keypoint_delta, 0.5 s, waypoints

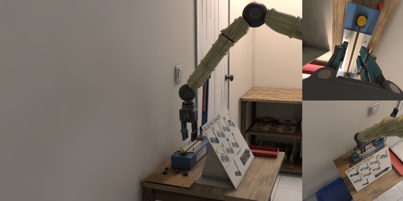R 178 553 1820, 4 100 7, -86 0 50, 36. Base. Camera 691, -1 19 98, 100 3 0

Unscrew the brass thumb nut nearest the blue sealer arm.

R542502624488498468547499517 B500500500
